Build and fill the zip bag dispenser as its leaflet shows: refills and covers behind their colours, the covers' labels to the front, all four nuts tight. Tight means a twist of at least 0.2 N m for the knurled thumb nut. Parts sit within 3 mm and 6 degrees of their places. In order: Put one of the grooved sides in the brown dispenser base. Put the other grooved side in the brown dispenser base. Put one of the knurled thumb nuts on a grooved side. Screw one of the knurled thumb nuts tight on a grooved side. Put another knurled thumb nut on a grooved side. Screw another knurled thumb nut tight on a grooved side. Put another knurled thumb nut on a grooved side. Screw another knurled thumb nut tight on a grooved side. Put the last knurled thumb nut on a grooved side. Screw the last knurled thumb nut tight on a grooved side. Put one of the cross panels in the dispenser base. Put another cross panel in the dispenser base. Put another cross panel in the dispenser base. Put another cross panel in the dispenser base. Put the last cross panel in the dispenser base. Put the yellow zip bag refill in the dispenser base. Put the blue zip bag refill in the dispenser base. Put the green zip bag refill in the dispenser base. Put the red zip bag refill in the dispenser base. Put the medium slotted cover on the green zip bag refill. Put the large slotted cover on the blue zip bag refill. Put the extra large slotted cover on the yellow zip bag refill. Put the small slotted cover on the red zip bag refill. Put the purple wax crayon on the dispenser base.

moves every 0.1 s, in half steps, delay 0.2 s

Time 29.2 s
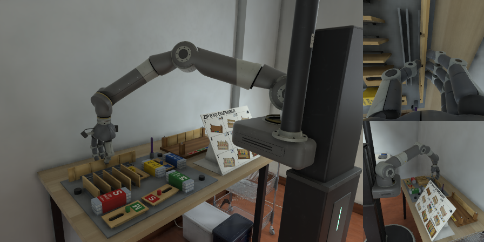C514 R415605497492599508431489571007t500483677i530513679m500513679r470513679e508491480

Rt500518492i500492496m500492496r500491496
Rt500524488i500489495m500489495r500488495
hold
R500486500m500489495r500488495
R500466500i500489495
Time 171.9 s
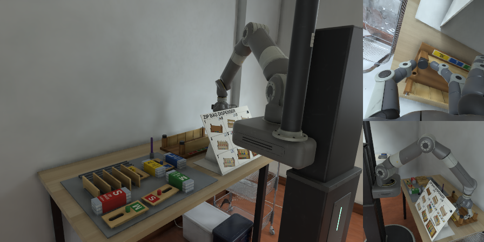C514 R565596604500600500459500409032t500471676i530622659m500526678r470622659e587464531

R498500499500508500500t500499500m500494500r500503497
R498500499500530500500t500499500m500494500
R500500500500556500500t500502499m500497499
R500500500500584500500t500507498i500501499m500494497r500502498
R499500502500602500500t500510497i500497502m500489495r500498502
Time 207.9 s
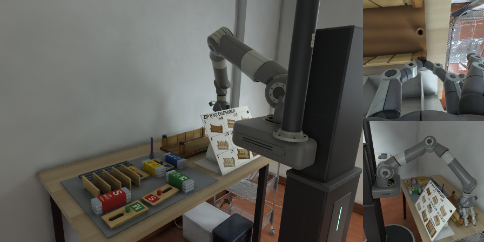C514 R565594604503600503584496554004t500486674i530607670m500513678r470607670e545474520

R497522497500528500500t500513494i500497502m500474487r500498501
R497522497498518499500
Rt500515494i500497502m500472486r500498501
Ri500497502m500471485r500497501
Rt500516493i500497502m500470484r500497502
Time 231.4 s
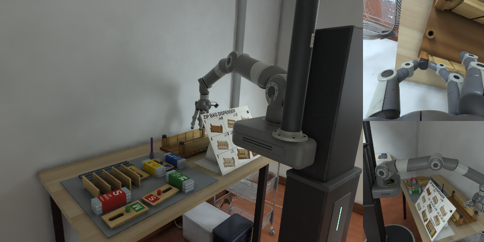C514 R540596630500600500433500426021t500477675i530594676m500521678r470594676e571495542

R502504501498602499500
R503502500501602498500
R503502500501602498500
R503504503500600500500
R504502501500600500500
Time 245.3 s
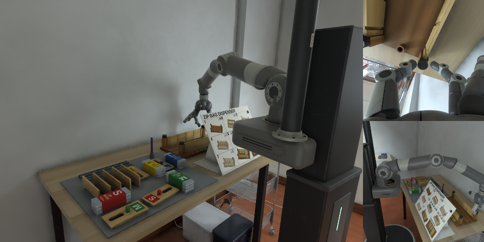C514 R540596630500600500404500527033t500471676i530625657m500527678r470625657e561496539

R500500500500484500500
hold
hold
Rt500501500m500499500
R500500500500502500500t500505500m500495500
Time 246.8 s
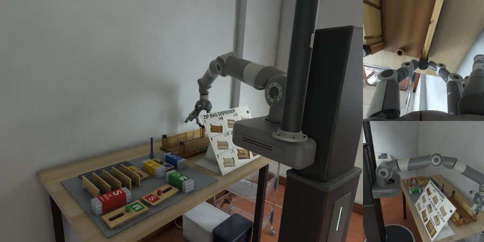C514 R539596630500600500431500572022t500476676i530618662m500521678r470617664e558497538

R500498500500602500500i500492505m500486495r500494504
R500498500500602500500i500492505r500496503
R500500500500602500500i500492505r500495503
R501500498501602498500i500492505r500496502
R500498497501602498500i500492505r500498501e479506491
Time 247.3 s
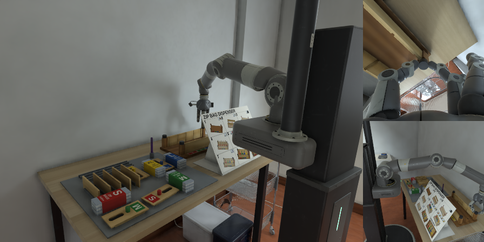C514 R539597631500600499522500597021t500477676i530606671m500521678r470608670e554500537

R500498497500602500500i500494503r500497502
R501500498500602500500r500495502
R501500498500602500500r500497502
R500500497500602500500i500498501r500498501
R500500497500602500500i500498501r500497501e480514489
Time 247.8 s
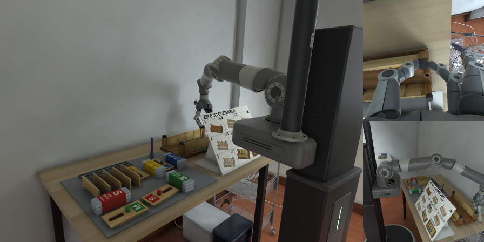C514 R539597631500600500593500535021t500477676i530597675m500522678r470601674e550503536

R500500497500602500500r500499500
R498500496500602500500r500498501
R500498497500602500500i500499500r500496501
R498500496500602500500
R498500496500602500500
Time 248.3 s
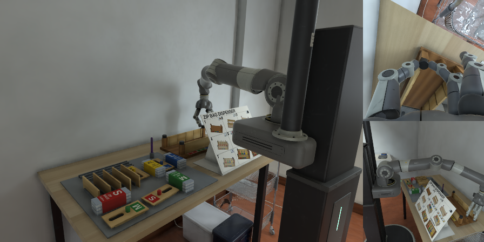C514 R540596631500600500581500442021t500477676i530595676m500522678r470598675e547507534

R497500497500602500500
R497500497500602500500
R497500497500600500500
R497500497500582500500
R497500497500560500500e491514495
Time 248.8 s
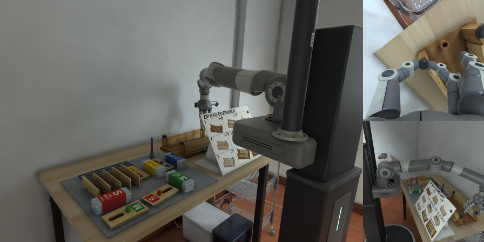C514 R540597630500600500497500400021t500477676i530595676m500521678r470595676e544510533

R497500497500534500500
hold
hold
R496500499500496500500t500508497m500489496r500499501
R496500499500492500500t500503499m500496499r500499500
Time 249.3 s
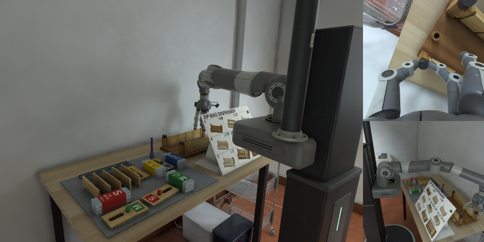C514 R540597630500600500468500405021t500476676i530595676m500521678r470595676e543512533

R496500499500480500500t500499500m500501500r500500499
R497500500499464502500t500498500m500502500r500501500
R498500499499436502500t500497500m500503500r500501500
R501500498500412500500t500496500m500504500
R503498500500402500500i500514493m500504500r500513493
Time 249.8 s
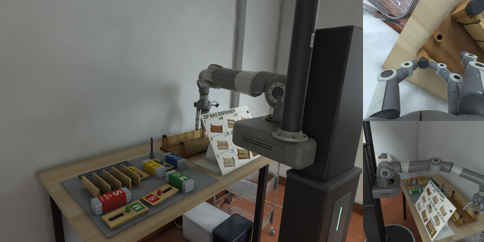C514 R539597630500600500497500400026t500473676i530595676m500523678r470596675e544511533

R502498501500400500500i500520489m500503500r500520489
R500500500500398500500i500519488r500520488
R500500500500398500500i500514490r500514490e507490503
R502498501500396500500i500511491r500510492
R503500500500396500500i500508494
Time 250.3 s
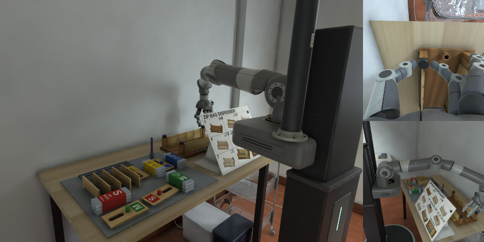C514 R539597630500600500581500441034t500470676i530616664m500527678r470617663e546506534

R501500498499396502500r500504497
R500498500500396500500i500502498r500502498
R500498500500396500500
R497498500500396500500
R497500500500396500500
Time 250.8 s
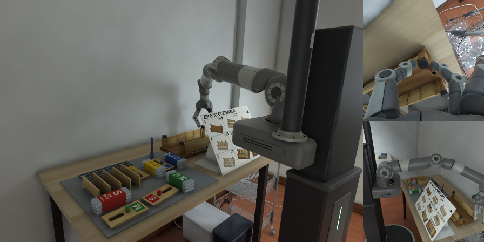C514 R540597630500600500593500536034t500470676i530624657m500527678r470624658e550502535

R498500499500396500500e506494505
R498498499498396499500
R500500500498396499500
R502500501499396502500
R503500500499396502500
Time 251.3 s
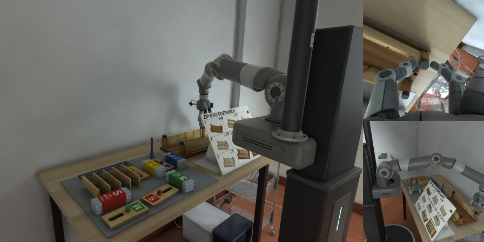C514 R539596630501600500519500598034t500470676i530624657m500527678r470624657e553500537

R501498498500396500500
R498500499500396500500
R500500500500396500500
R500500500500396500500
R500498500500398500500
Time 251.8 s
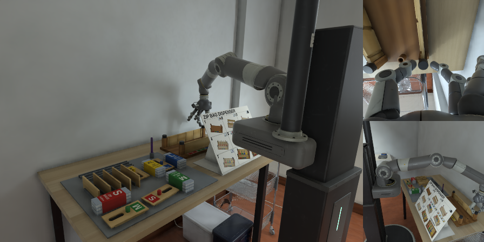C514 R539596630500600500427500568034t500470676i530624657m500527678r470624657e558497538

R503498500500414500500
R500500500500434500500
R500500500500462500500
R500500500500486500500
hold
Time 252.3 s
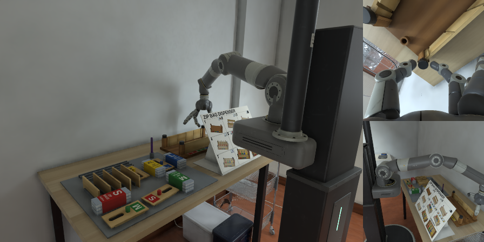C514 R539596630500600500400500504034t500470676i530624657m500527678r470624657e562495539

hold
Rt500506500m500495500
R500500500500502500500
R500500500500504500500t500506500m500495500
R498500499500508500500t500506500m500495500
R497500497500530500500t500502499m500498499
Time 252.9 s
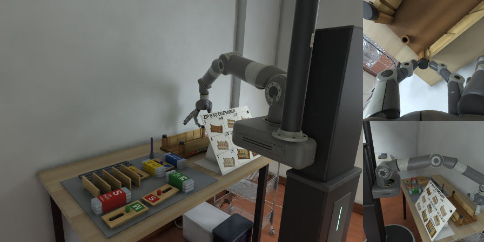C514 R540596630500600500400500504025t500475677i530624657m500523678r470624657e562496539

R497500500500556500500t500505498i500498502m500494498r500498502
R497500500500578500500t500508497i500494505m500489496r500494505
R498500499500594500500t500511496i500493506m500487495r500493506
R498498499500602500500i500492506r500492506e478508492
R498498499500602500500i500492506m500487496r500492506
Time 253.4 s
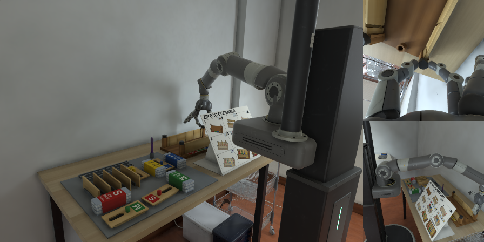C514 R539597630500600500419500558022t500476676i530620661m500521678r470620661e559496539

R498500499500602500500i500492506r500492506
R498498499500602500500i500492505r500492505
R498498499500602500500i500492505r500492505
R498498499500602500500i500492505m500486495r500492505
R500498500500602500500i500492505r500492505
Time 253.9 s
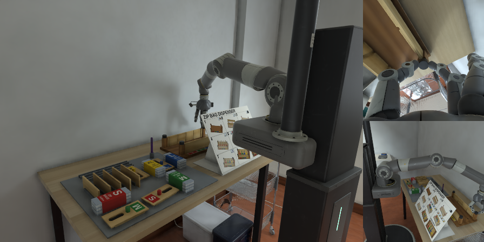C514 R539597630500600500504500600022t500477676i530607670m500522678r470607670e554499537

R500500500500602500500i500491504r500492504
R498498499500602500500
R498498499500602500500i500495502r500496502
R500500497500602500500r500497501e479514491
R501498498501602498500
